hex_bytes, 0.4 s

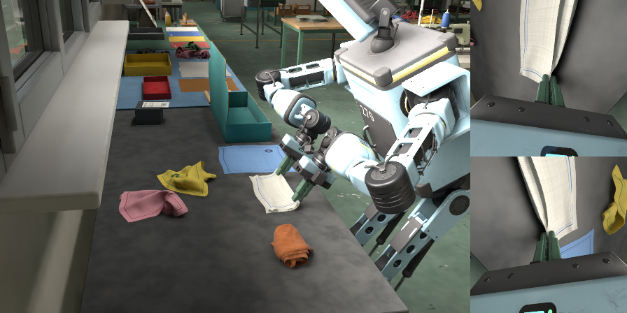R 164 685 1463, -53 84 -10, -83 -54 -14, 3. L 199 685 1281, -52 85 -10, 84 53 14, 3. Base. Camera 710, 1 40 92, 100 -2 0

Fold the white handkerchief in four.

80481A7D3800800800C807FF7EA7CC800800800C62800800800
